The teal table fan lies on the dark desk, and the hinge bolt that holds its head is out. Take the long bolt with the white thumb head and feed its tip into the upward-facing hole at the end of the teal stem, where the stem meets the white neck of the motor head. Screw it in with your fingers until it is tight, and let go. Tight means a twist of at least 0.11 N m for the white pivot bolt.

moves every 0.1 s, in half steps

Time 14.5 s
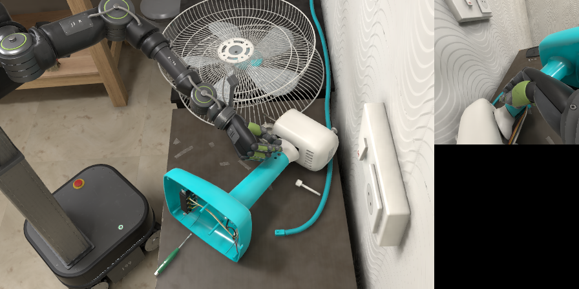C552 R504746431588547504502504400000t516540613i519561612m506551569r488547561l474545556e410694502

R497500499494488511500
Rm500500501
hold
hold
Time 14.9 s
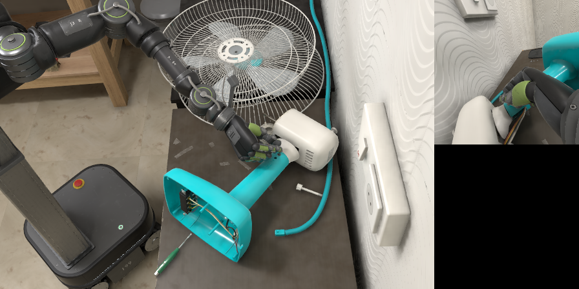C552 R504746431585551507507502400000t516540613i519562612m506550571r488546563l474544558e411692501

R498488501492492506500t500496500i499503501
R499476498483482511500t501490500i499509501e506478493
R501464497474474515500t501489500i499510501e509468490
R503458497467468520500t500491500
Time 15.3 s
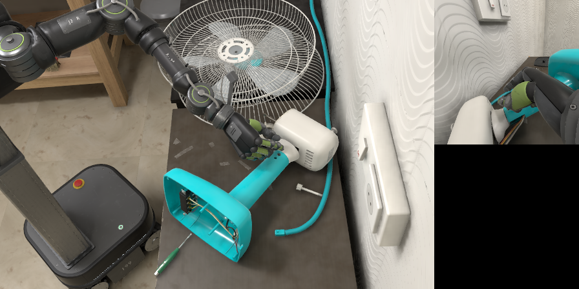C552 R504741430580559510520490403011t517531613i519568613m506550571r488546563l474544558e411688500

R505458496464464522500
R507460495462462522500
R508464492462462522500e508486484
R510466494462462524500e509490481
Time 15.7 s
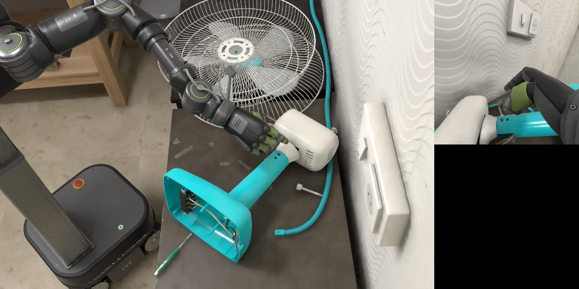C552 R506735429565575512548471417016t516528613i518570613m506550571r488546563l474544558e413683498

R510470494464462524500
R511472491464464522500
R513476490464464522500
R514480492464464522500
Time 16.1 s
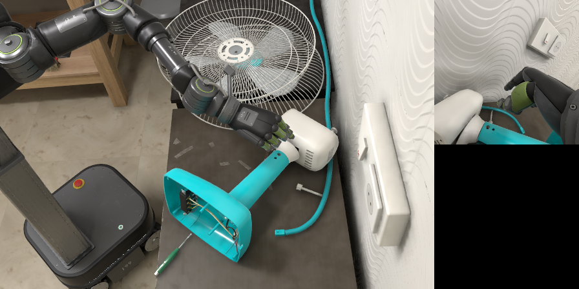C552 R508730427550587506572462442016t516528613i518570613m506550571r488546563l474544558e415682493

R516482491462462522500
R516484491462462522500e515512468
R515486489464464524500e514514466
R517488489464464524500e514516462
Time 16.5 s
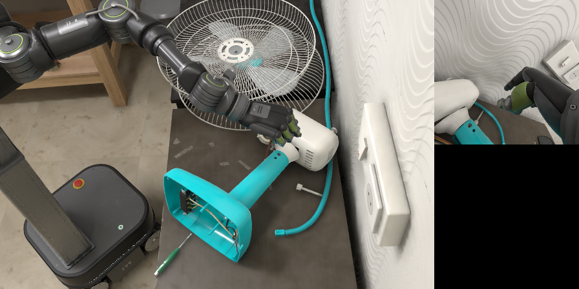C552 R512727425535594493590465473016t516528613i518570613m506550571r488546563l474544558e418683487

R517488489464462522500e512514460
R517488489464462522500e512512456
R520488490464462522500e510514452
R521490487462464522500e510512446
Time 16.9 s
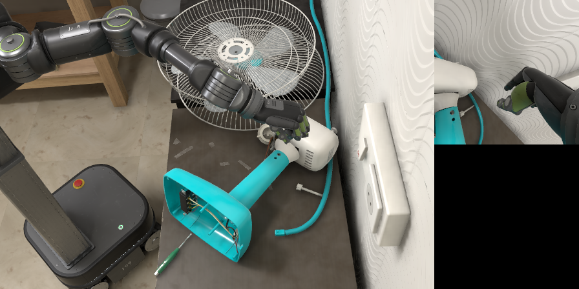C552 R515726422524594476597477506016t516528613i518570613m506550571r488546563l474544558e420686479

R522492486462464522500
R522492484464464522500
R519494488471468519500
R513496490476474514500
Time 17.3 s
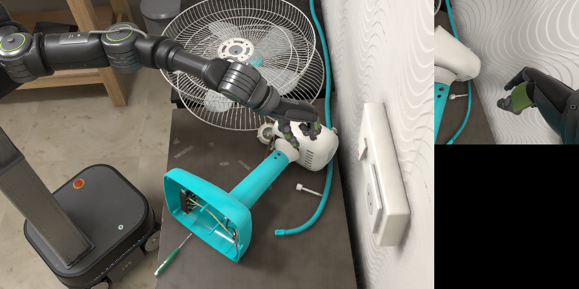C552 R520725418517589459595497532016t516528613i518570613m506550571r488546563l474544558e421687465

R510496494482482510500
R505496496489488505500
R502498499494494502500
hold
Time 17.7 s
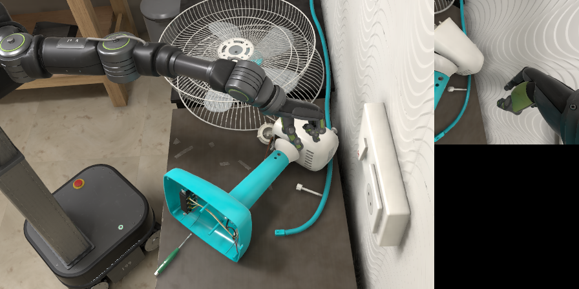C552 R521725417517587453592503539016t516528613i518570613m506550571r488546563l474544558e421686456

hold
R496496502
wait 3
R494498502
hold
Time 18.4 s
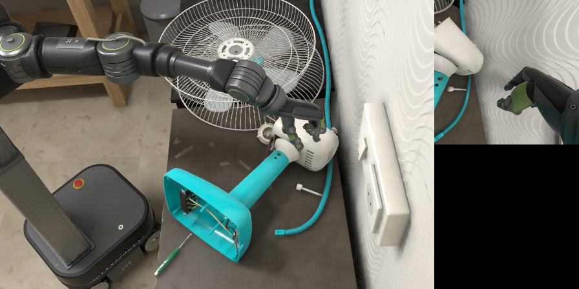C552 R521724417517587453592503539016t516528613i518570613m506550571r488546563l474544558e421686456

R495498504
hold
hold
hold
R496500502
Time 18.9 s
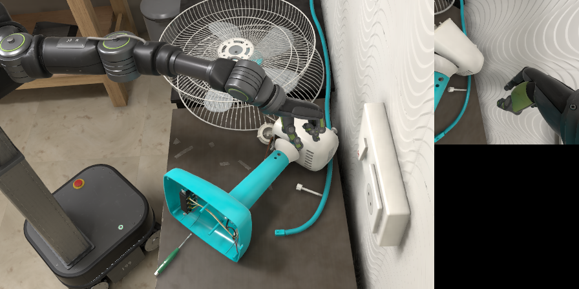C552 R521725418517587453592503539016t516528613i518570613m506550571r488546563l474544558e421686457

R496510502e500514496
R496524502e500528494
R496538500e500542494
R497546499e498550496
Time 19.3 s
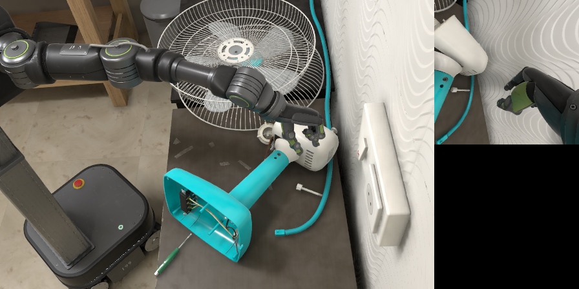C552 R521731417517587453592503539016t516528613i518570613m506550571r488546563l474544558e421691457

R496552502e499550498
R496552502e499548498
R497550503e499548498
R496542502e498546496
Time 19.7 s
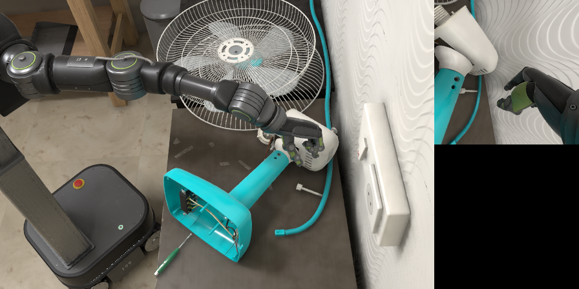C552 R521742418517587453592503539016t516528613i518570613m506550571r488546563l474544558e421701457

R496542502e498546496
R496544502e498548496
R496548502e498550496
R496546500e498550496
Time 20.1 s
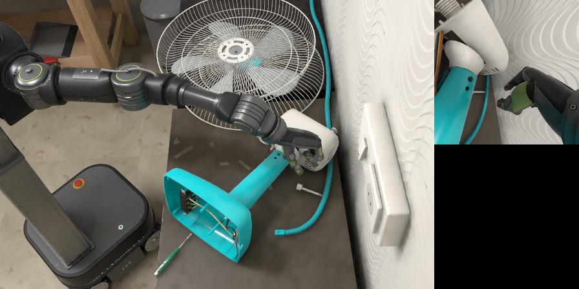C552 R521750418517587453592503539016t516528613i518570613m506550571r488546563l474544558e421711457

R496546500e498550496
R496544502e498548496
R496542502e498546496
R496534502e500544496
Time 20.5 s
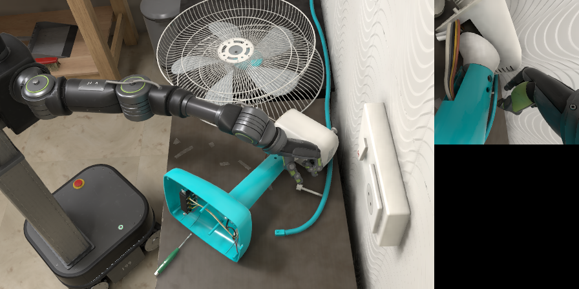C552 R521761417517587453592503539016t516528613i518570613m506550571r488546563l474544558e421721457

R496520502e499530498
hold
hold
hold
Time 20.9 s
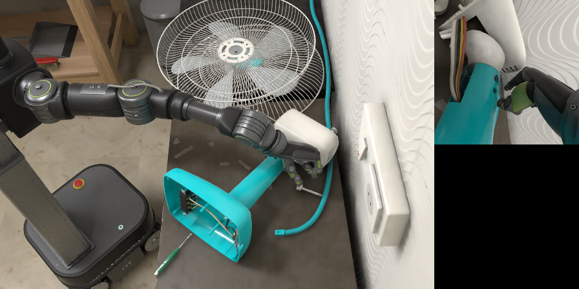C552 R521762418517587453592503539016t516528613i518570613m506550571r488546563l474544558e421724457

R498500501
hold
hold
R498504501
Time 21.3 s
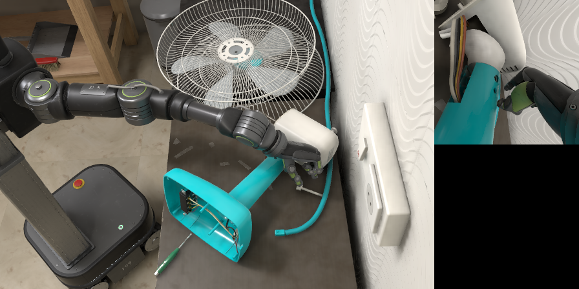C552 R521763417517587453592503539016t516528613i518570613m506550571r488546563l474544558e421724457

R498514501
R497524499
R497528499
R498530501
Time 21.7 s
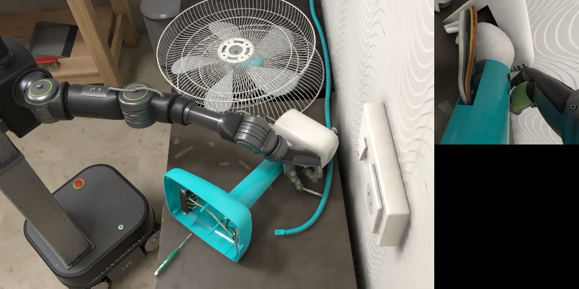C552 R521767417517587453592503539016t516528613i518570613m506550571r488546563l474544558e421726456

R496530502
R496528502499500498500
R500526504
R500518504i499502500
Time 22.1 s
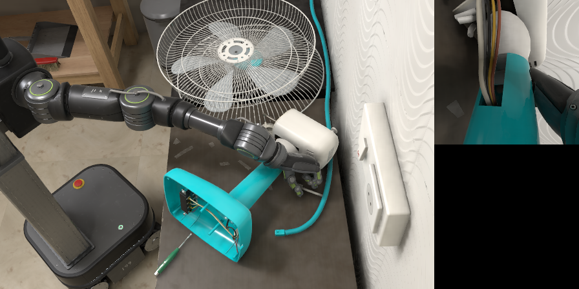C552 R521773416518587453592502539016t516528613i518570613m506550571r488546563l474544558e421729456

R499512507
R499508507i499503500
hold
hold
hold
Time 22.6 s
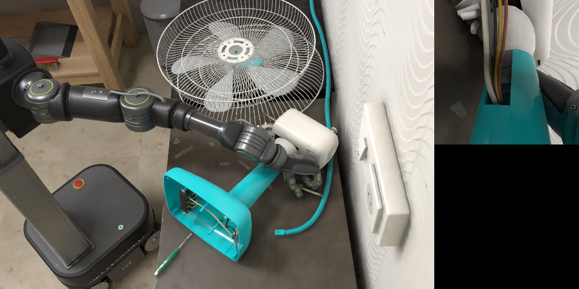C552 R521774417518587454592502539017t515528613i518572613m506550571r488546563l474544558e420730456

Rt501501500
R500500504t501506500i500495500
R496500502i501495500
R496500500t501506500i501495500
Rt501506500i500496500
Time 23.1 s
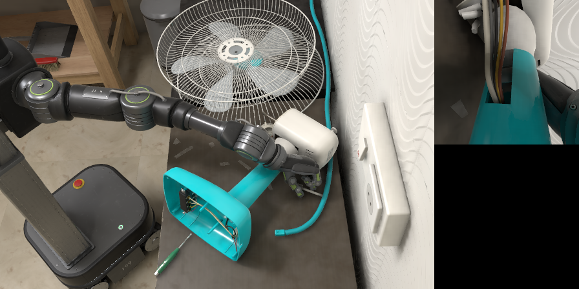C552 R521774416518587453592502539011t515532614i518568613m506550571r488546563l474544558e421730457

Rt501506500i500495500
Rt501507499i501495499
R498500501t502508499i501496499
Rt501507500i500499500
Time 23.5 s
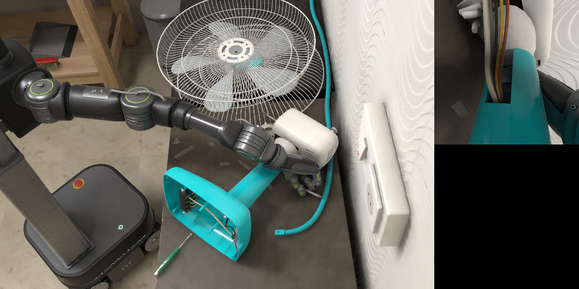C552 R521774416518587453592502539003t516538613i519564612m506550571r488546563l474544558e421730457

Rt501505500i500501500
Rt501506499i500501500
Rt501506499i501496499
Ri501494499
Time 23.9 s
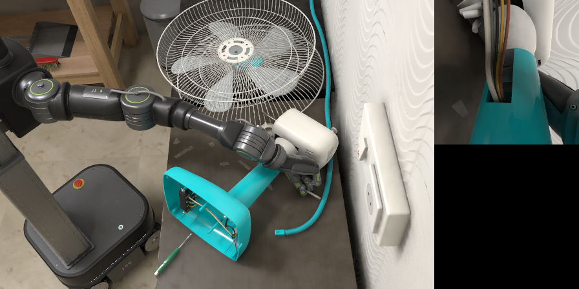C552 R521774416518587453592503539000t515542614i520560612m506550571r488546563l474544558e421730457

Rt501504499i500498499
Rt502508498i501495499m500500499r500500499l500500499
Rt502510497i501494498m500500497r500500497l500500498
Rt502511496i501493498l501500498
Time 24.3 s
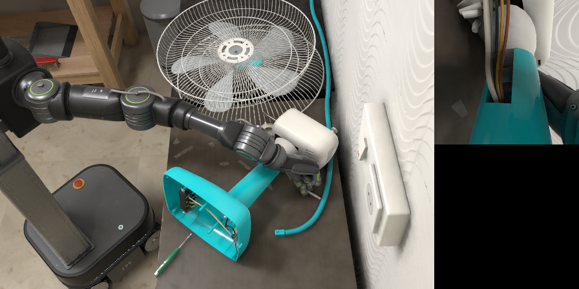C552 R521774416518587453592502539000t515543613i520560612m506550569r488546562l474544557e421730457

Rt502510497m500500497l501500498
Rm500500497r500500498l501500498
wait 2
Rm500500498r500500498l500500498
hold
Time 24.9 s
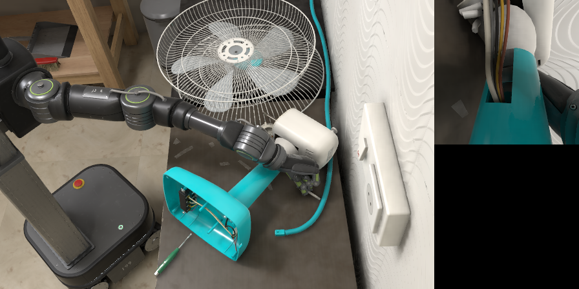C552 R521774416518587453592502540000t515544613i520560612m506550565r488546559l475544554e421730457

R497498497503506501500
R495498493505510502500m500500498r500501499
R493498488507514501500
R491498484510518498500t502507498i501493498r500501499l500501499
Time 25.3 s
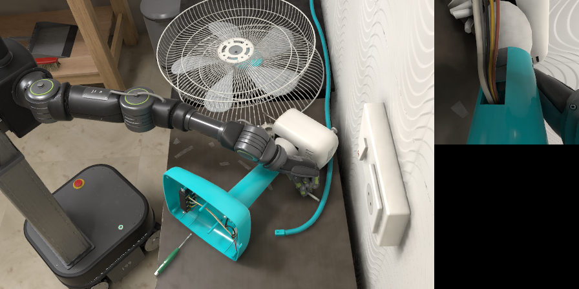C552 R520774415514589456594502533000t515544613i520560612m506550563r488547557l475544553e420730455

R490500480512522497500t502508498i501493498r500501499
R490500480514526496500t502507498i501494498
R487498479514526498500i501493498
R487500479514526498500t501508497
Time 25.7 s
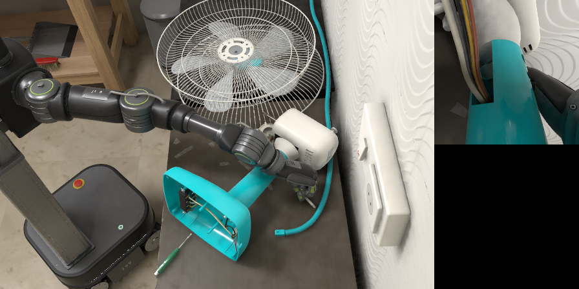C552 R518774411508592463599497516000t516544613i520560612m506550563r488547557l475545552e420730455

R488500477516526498500
R489500479516524496500
R487500479514524496500
R489500483508522499500
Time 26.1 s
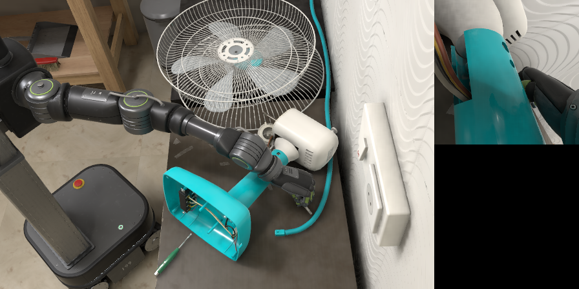C552 R517774408505596471600494498000t515546612i520559611m506550563r488547557l475545552e420729453

R490500487504518500500
R491502489503514501500t503506498
hold
hold
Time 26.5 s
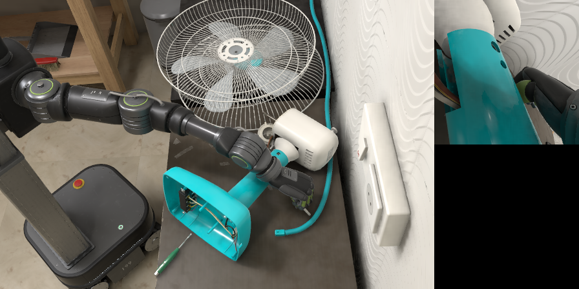C552 R516773406503596473599494490000t515547612i520556611m506550563r488547557l475545552e420729453

hold
R497498499t502506498
R496490502t502500500i500501500m500500502r500500501l500500501
R497486503t501490502i498509502m500499505l500499502
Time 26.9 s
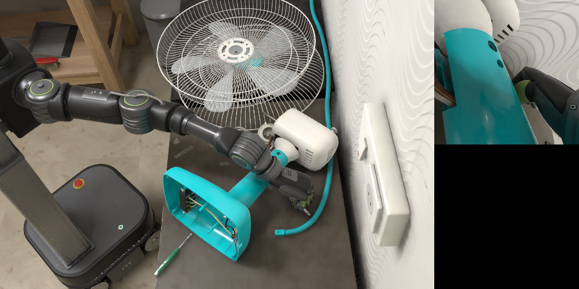C552 R516773406502596473599495490000t515545613i520557611m506550563r488547557l475545553e420729454

R498484505t502484501i498515502m500499506r500499505l500499505
R495488509503492501500t501485501m500500506r500499503
R492494512505482502500t500489500i499508501
R490496513507478501500r500500502
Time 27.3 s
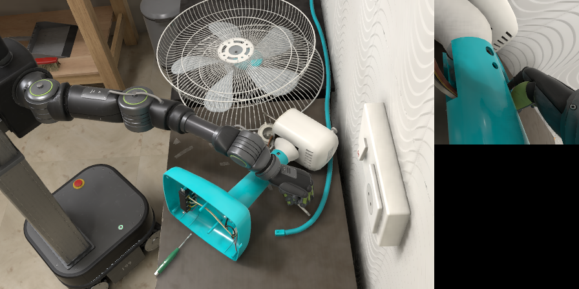C552 R515771407504597475600496498014t516530614i518569613m506550570r488546560l474544557e420728454

R491498515509476501500l500500501
R489498515509476501500t500499500r500500503
R489500515507478501500
R491500510507484501500
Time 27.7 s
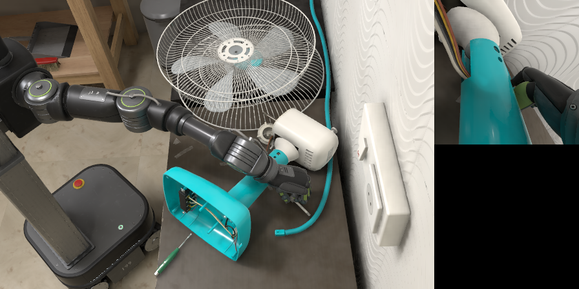C552 R514771410506598481599496513017t516528614i518572613m506550570r488546563l474544558e420726453

R493500509505488502500
R495498504503492501500
hold
hold
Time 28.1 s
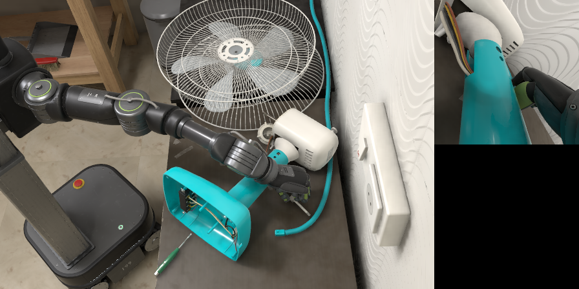C552 R513771411506598483598497518017t516528614i518572613m506550570r488546564l474544558e419726450

R496498502
hold
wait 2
R494502502501500502500
R494508500
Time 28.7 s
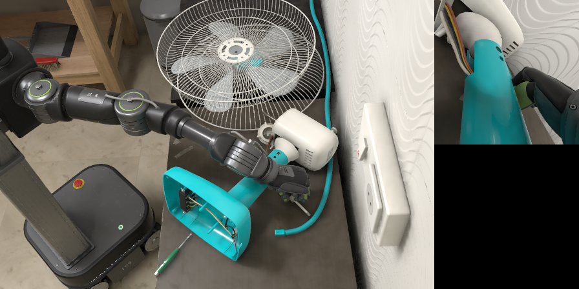C552 R513772411506598483598497518017t516528614i518572613m506550570r488546564l474544558e419726450

R493510499
R496508500
R497506503
R497504503
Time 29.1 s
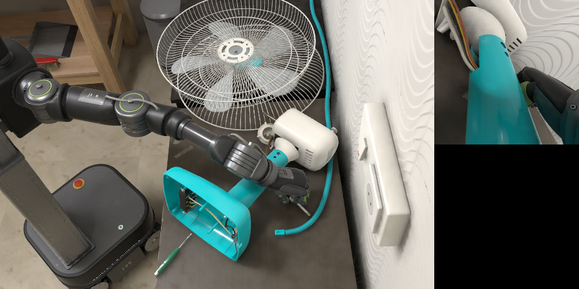C552 R513774411505598484598498518017t516528614i518572613m506550570r488546564l474544558e419727450

hold
hold
R498502501t501504500i500497500
R498500501t501509500i501492499
Rt501506500i500498500
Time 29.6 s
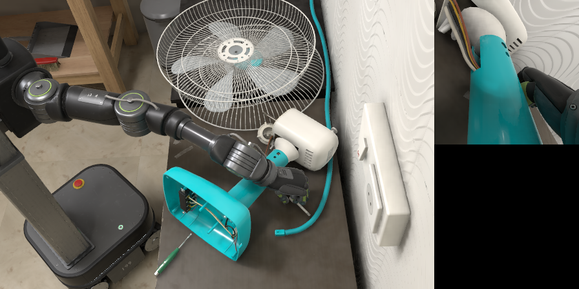C552 R512774411505599484598498518013t515531614i518569613m506550570r488546564l474544558e419727450

Rt501507498i500495499m500500499r500500498l500500499
Rt501507498i500496500m500500497l500500498
Ri501495499r500500498
R499498503m500500497r500500498l500500498
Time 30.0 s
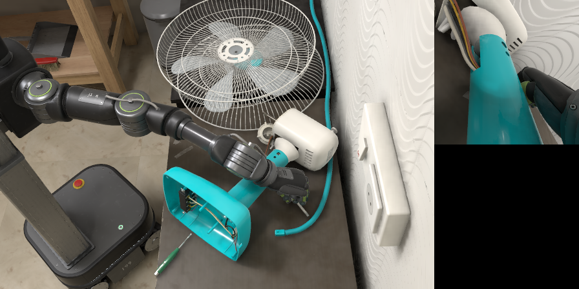C552 R512774411505599484598498518005t516537613i519565613m506550568r488546562l474544556e419727450

Rt501506499i501495499m500500497r500500498l500500498
Rt501505499i500498500r500500498
Rr500500498l500501499
hold
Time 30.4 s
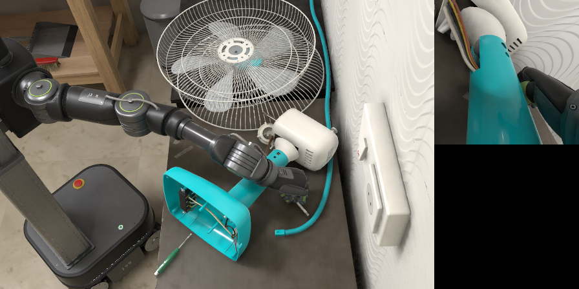C552 R513774411505598484598498518005t516536613i519563612m506550565r488546559l474544554e419727450

hold
hold
hold
R498496501
R498492501
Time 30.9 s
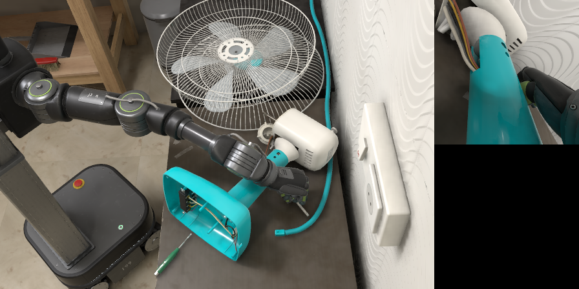C552 R513774411505599484598498518005t516536613i519564612m506550565r488546559l474545554e419727450

R496488502
R496486502t501506499i500497500
R496486502
R498488501
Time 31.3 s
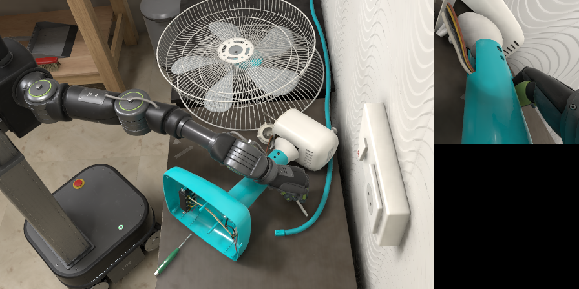C552 R513771411505599484598498518003t516538613i519564612m506550565r488546559l474545554e419726450

hold
R496496502498500501500
hold
hold
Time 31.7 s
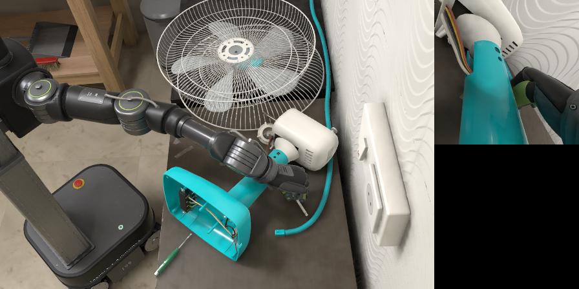C552 R513771411505598483598498518002t516539613i519564613m506550565r488546559l474545554e419726450

hold
R498494501
R498484501e497490493
R496470502e500474496
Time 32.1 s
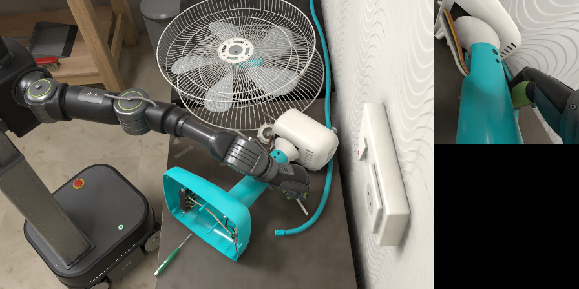C552 R513770411505598483598498518002t516539613i519564613m506550565r488546559l474545554e419725450

R496454502e499462498
R497448503e498456496
R496450502e498456496
R496456502e500456496
